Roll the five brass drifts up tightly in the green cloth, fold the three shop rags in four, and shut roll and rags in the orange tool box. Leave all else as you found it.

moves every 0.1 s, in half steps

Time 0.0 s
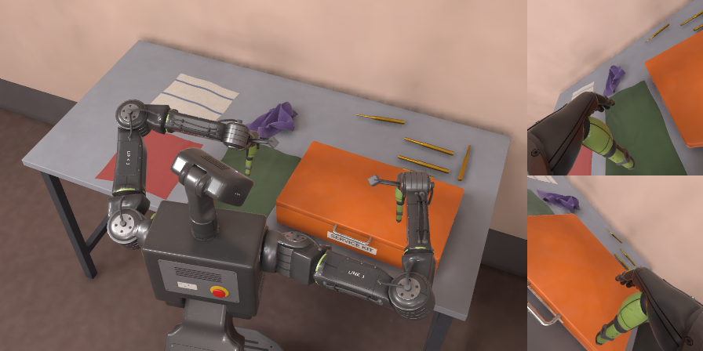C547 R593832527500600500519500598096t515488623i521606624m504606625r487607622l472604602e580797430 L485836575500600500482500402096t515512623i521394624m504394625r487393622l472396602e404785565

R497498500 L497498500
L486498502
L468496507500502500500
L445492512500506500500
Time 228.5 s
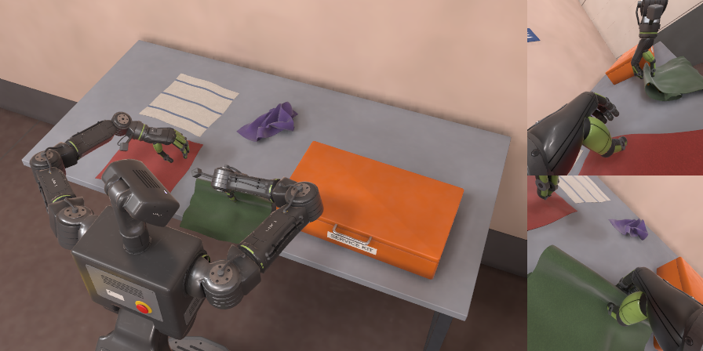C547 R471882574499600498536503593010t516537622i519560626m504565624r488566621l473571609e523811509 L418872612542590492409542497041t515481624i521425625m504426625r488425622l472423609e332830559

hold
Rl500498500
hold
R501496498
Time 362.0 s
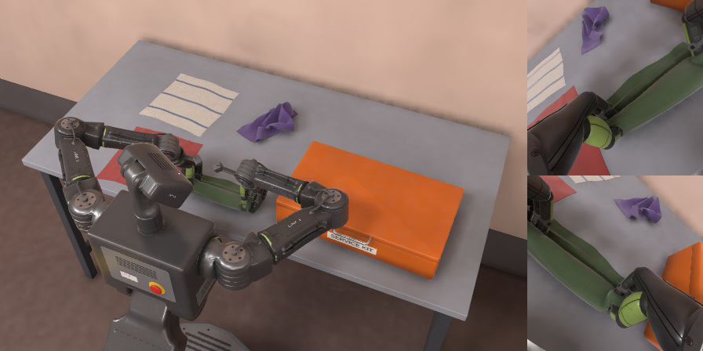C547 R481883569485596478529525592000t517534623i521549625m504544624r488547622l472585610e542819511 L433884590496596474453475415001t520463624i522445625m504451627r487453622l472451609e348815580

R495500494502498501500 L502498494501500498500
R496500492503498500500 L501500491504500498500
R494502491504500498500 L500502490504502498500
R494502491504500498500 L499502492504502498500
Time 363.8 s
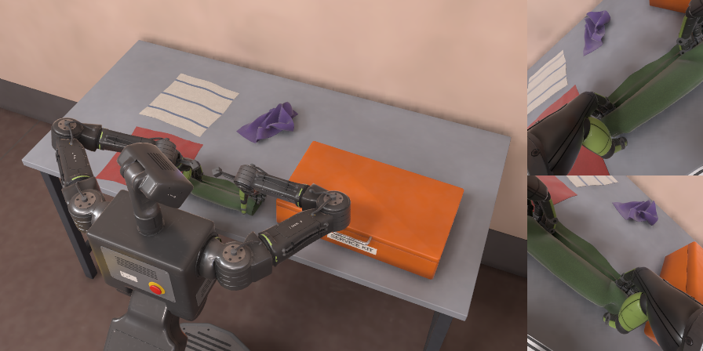C547 R481884567486598483529521593048t515515624i521579625m503576625r487577623l472584609e543820509 L432884589498598478452480415047t515485624i521421625m504425625r487422622l471422610e346815579

Rt500496500i500513498 L496498502t500504500i500489499m500490499l501495499
R502498497m500501500l500498500 L496496502i500496500m500493500
R504496498 L497496500i500499500
R504494498i500499500 L497494500i500504501m500497501
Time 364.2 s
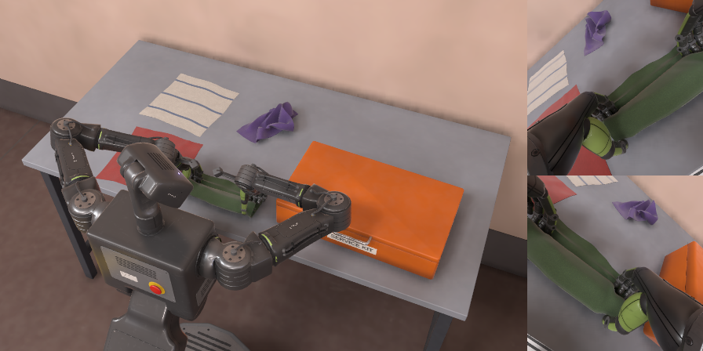C547 R481883566486597482529521593055t515514624i521588624m504579625r487580622l472581609e544820509 L431884589498598478452480415055t515486624i521415625m504418624r488420621l472418609e345815579

R502492497t500502500i500497501r500497500l500497500 L497492498i500506501m500499501
R502488497t501508500i500493502m500498500 L497488498m500502501
R502484497t501500500i500493501m501500500r500501500l500501500 L498484499m500504500
R502480497t500498500m500501500r500502500 L498480499
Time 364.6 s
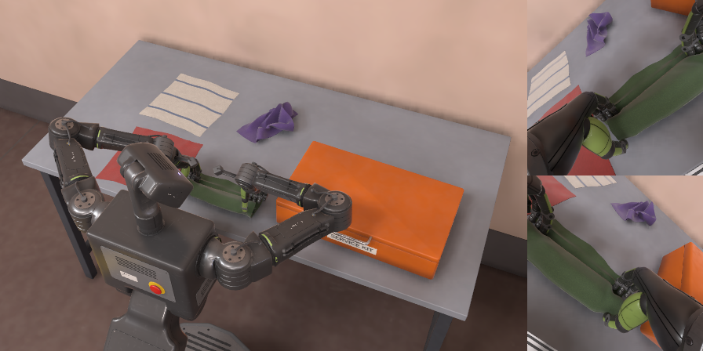C547 R482881566486597482529521593047t516517624i521581625m504578625r487579622l472580609e544819508 L431882589498598478452480415051t515486624i521420626m504419625r488420621l472418609e344814578

R502474497m500501500 L498474499m500502500
R502466497 L498468499
R502464497 L497464500
R502464497 L496466499
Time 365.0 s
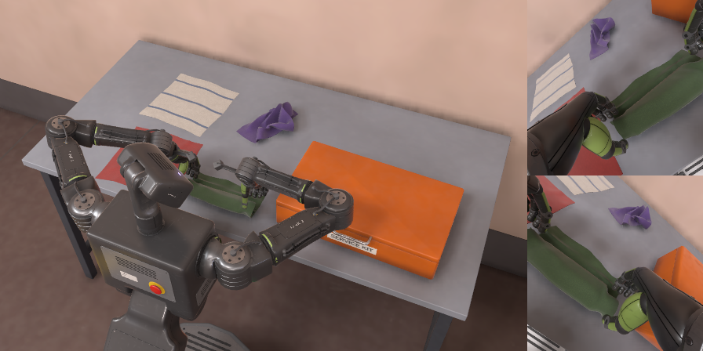C547 R482875566486597483529521593050t515514624i521580625m504579625r487580622l472582609e545816507 L430876590498598478452480415051t515486624i521420626m504420625r488420621l472418609e343812578

R501468498 L497468500
R501474498 L498474499
R501482498 L498482499
R501490498 L500488497
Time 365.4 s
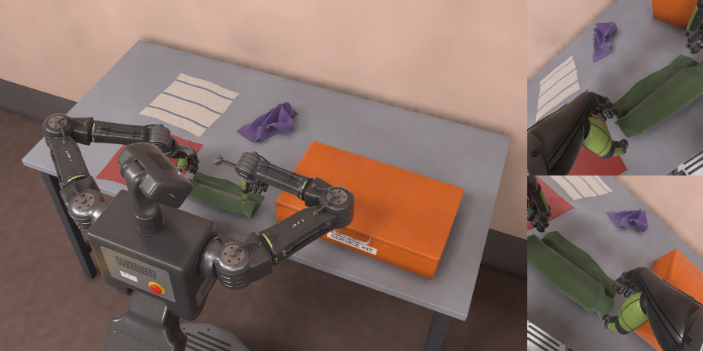C547 R483870566486597483529521593050t515514624i521580625m504579625r487580622l472582609e545813507 L429871590498598478452480415051t515486624i521420626m504420625r488420621l472418609e342810577

hold
R501496498 L501496498
hold
R500498497
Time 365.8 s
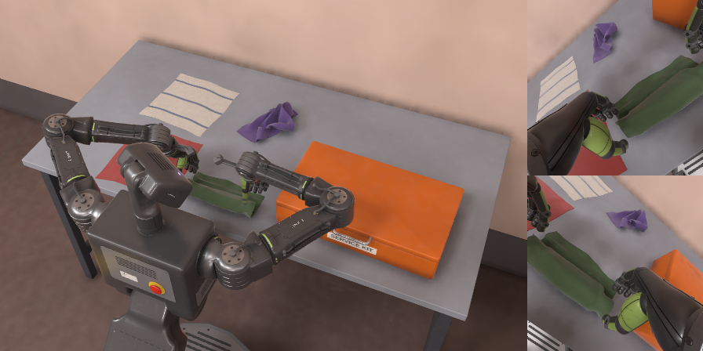C547 R483869566486597483529521593050t515514624i521580625m504579625r487580622l472582609e545813507 L430870590498598478452480415051t515486624i521420626m504420625r488420621l472418609e342810577

R500500497501500498500t500494500i500506500m500506500r500506500l500506500 Lt500506500i500494500m500494500r500494500l500494500
R500500497502500497500t500484500i500516500m500516500r500516500l501512498 L500498497503500500500t500516500i500484500m500484500r500484500l501488498
R497500498505500496500 L501500496507500497500
R497502498508500496500 L502500494510500497500
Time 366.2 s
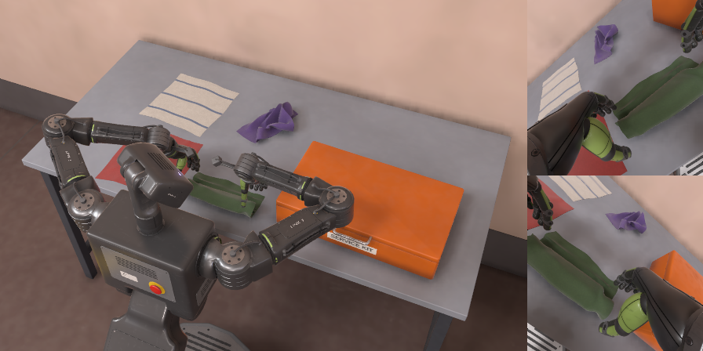C547 R483869566488598484529519594076t515502625i521593625m504592625r487593622l473592608e545813507 L430870590499598481452482414076t515499624i521407626m504407626r488407622l473407608e342810577

R495504497511500495500 L503502492511500495500t500503500l500496499
R495504497513500495500l500501500 L505502493512500494500
R495506497513500495500e499500502 L503504495512500494500
R497508498513500495500l499502499 L502506494512500496500e500502500
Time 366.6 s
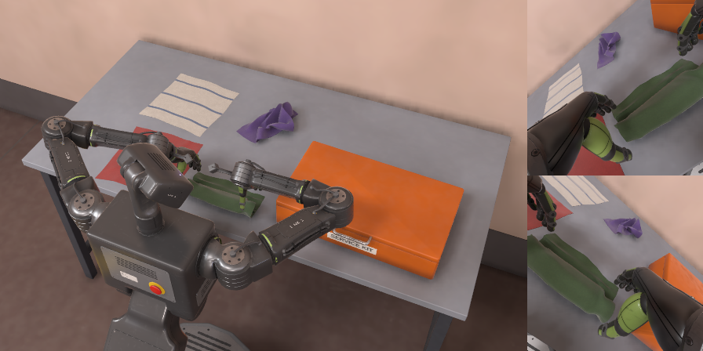C547 R482871566492599493530509595082t515498624i521595625m504595625r487596622l473595607e544813507 L431871589503599489451492413082t515502624i521405626m504405625r488405621l473405607e341811576

R496508499511500495500 L502506494512500496500
R497508498507500497500 L503504495508500496500
R497510498l501500500 L501508496504500498500
R498512499503500500500l501499501 L502510497
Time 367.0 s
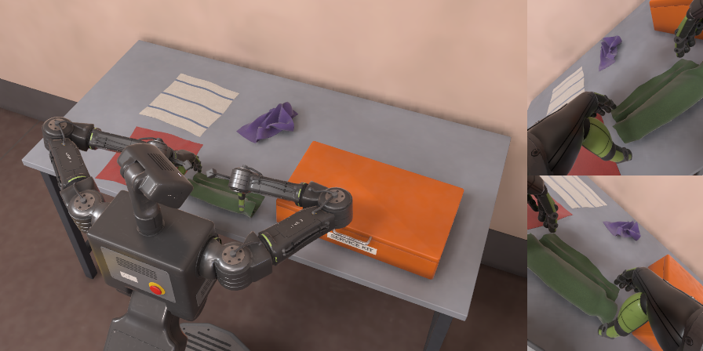C547 R481874566494600499530503595082t515498624i521595625m504595625r487596622l473596606e544815508 L431873589505600495451498413082t515502624i521405626m504405625r488405621l473405607e341812576

R498514499 L502512497
R498514499l500501500 L501514498
R498516499 L501514498
R498518499 L502516497
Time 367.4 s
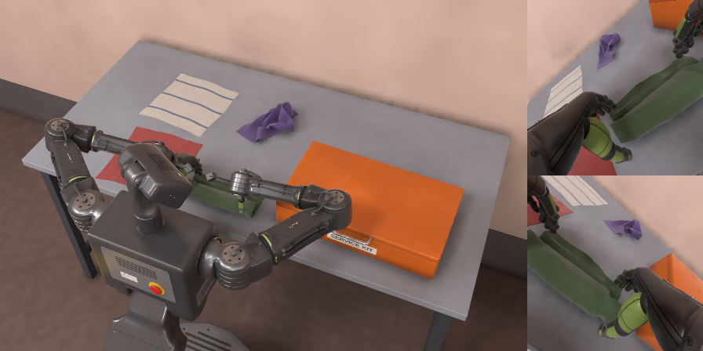C547 R481877567494600499530502595082t515498624i521595625m504595625r487596622l473596607e544817508 L432877589505600495451498413082t515502624i521405626m504405625r488405621l473405607e341814577

R498520499 L502518497
R498520499 L502520497
R498520499 L501520496
R498520499 L500518497
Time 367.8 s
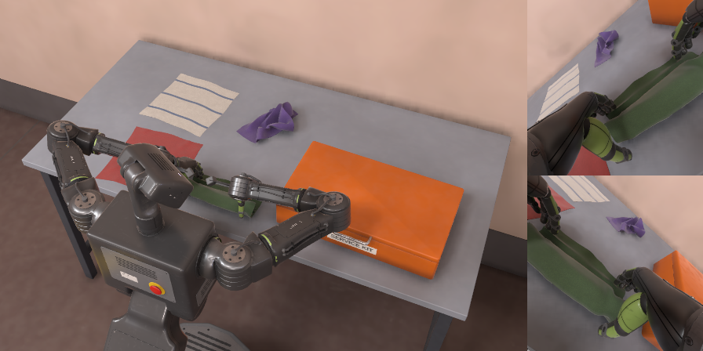C547 R480882567494600499530502595082t515498624i521595625m504595625r487596622l473596607e543820509 L432881588505600495451498413082t515502624i521405626m504405625r488405621l473405607e342817577

R500518497 L501516498
R500512497 L501514498
R501508498 L498508499
L498504499
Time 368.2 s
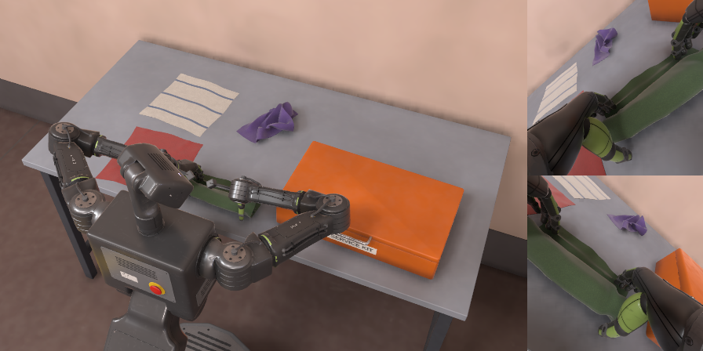C547 R480885567494600499530502595082t515498624i521595625m504595625r487596622l473596607e543823509 L432884588505600495451498413082t515502624i521405626m504405625r488405621l473405607e343818578

hold
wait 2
Rt500505500i500493500m500495500r500496500l500496502 Lt500495500i500504500m500505500r500505500l500505502
R501498498
Rt500505500i500493500m500495500r500496500l500496502 Lt500495500i500504500m500505500r500505500l499505502
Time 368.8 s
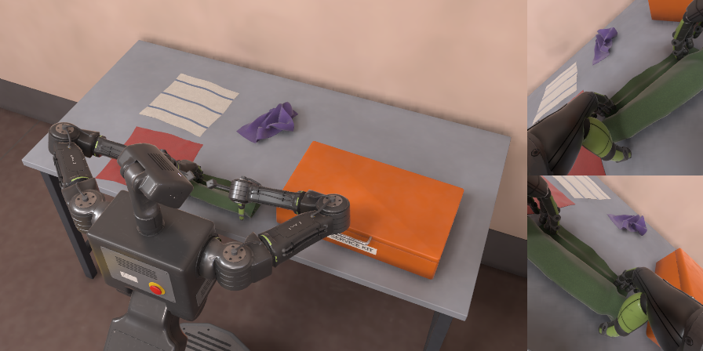C547 R481885567494600499530502595074t515502624i521590625m504591625r487593622l473593608e543823509 L432885588505600495451498413075t515498624i521408626m504408625r488408621l473409609e343819578

Rt500505500i500493500m500495500r500496500l500497501 Lt500495500i500504500m500505500r500505500l500505501
Rt500505500i500493500m500495500r500495500l500496501 Lt500495500m500505500r500505500l500504500
Rt500505500i500494500m500495500l500495500 Lt500495500i500504500m500505500r500505500l500503500
Rt500505500i501494500m500495500r500495500l499498500 Lt500496500i500504500m500505500r500505500l500503499
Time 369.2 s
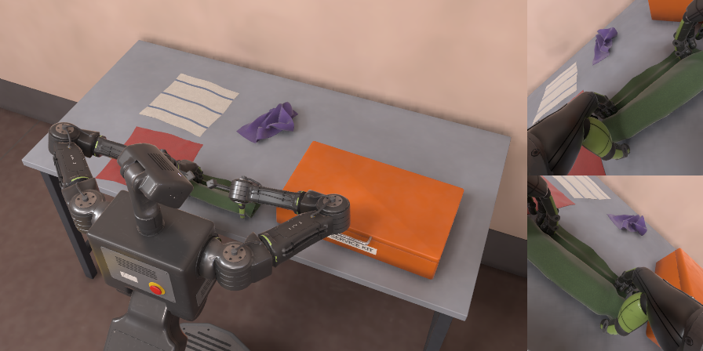C547 R481885567494600499530502595062t515507624i520583625m504586625r487587622l473585610e543823509 L432885588505600495451498413065t515493624i521412626m504414625r488414621l473415609e343819578

Rt500505500i501495500m500495500r500495500l499501499 Lt500496500i500504500m500505500r500505500l500504500
Rt500504500i500495500m500495500r500495500l499503498 Lt500496500i500504500m500505500r500505500l500504500
Rt500504500i500495500m500495500r500495500l499503498 Lt500496500i500504500m500505500r500505500l500505500
Rt500504500i500495500m500495500r500495500l499503498 Lt500496500i500504500m500505500r500505500
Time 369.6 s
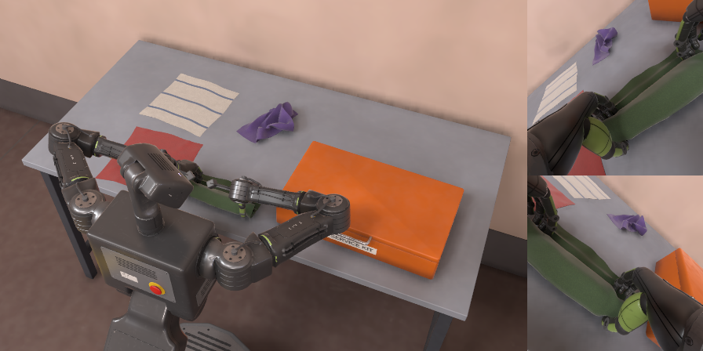C547 R481885567494600499530502595051t515512624i521577625m504580625r488582622l473582611e543823509 L432885588505600495451498413054t515488624i521417626m504420625r488420621l473420609e343819578

Rt500504500m500495500r500495500l499508498 Lt500496500i500505500m500505500r500505500l500504500
Rt500504500i500496500m500495500r500495500 Lt500496500i500505500m500505500r500505500l500505500
Rt500504500i500496500m500495500r500495500 Lt500496500i500505500m500505500r500505500
Rt500504500i500496500m500495500r500495500 Lt500496500i500505500m500505500r500505500l500505500
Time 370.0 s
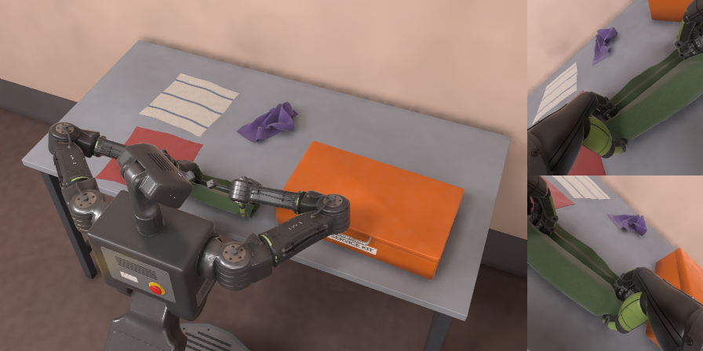C547 R481885567494600499530502595041t515517624i521572625m504573625r488575622l472590609e543823509 L432885588505600495451498413044t515484624i521422626m504426625r488426622l473426609e343819578

Rt500504500i500496500m500495500r500495500 Lt500496500i500506500m500505500r500505500l500505500
Rt500504500i500496500m500495500r500495500 Lt500495500i501506500m500505500r500505500l500505500
Rt500504500i500496500m500495500r500495500 L501498498t500495500i501506500m500505500r500505500l500505500
Rt500504500i500496500m500495500r500494500 Lt500495500i500507500m500505500r500505500l500505500
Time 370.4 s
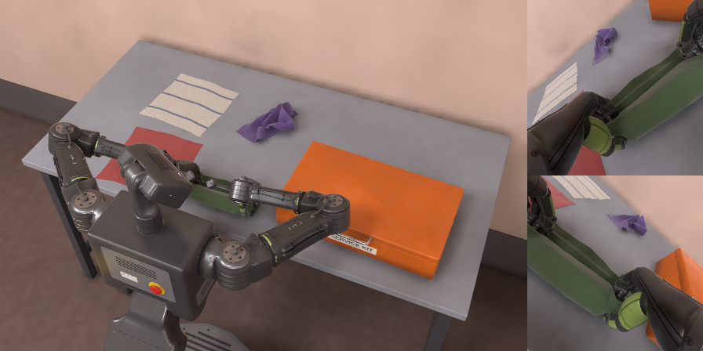C547 R481885567494600499530502595032t515520625i521568625m504567625r488569622l472590609e543823509 L432885589505600495451498413034t515479625i521428626m504433625r488433622l473432609e343819578

Rt500505500i500496500m500495500r500494500 Lt500495500i500507500m500505500r500505500l500505500
Rt500505500i500496500m500495500r500494500 Lt500494500i500508499m500505500r500505500l500505500
Rt500505500i500495500m500495500r500494500 Lt500494500i500509499m500505500r500505500l500505500
Rt500505500i500495500m500495500r500494500 L500498497t500493500i500509499m500506500r500505500l500505500
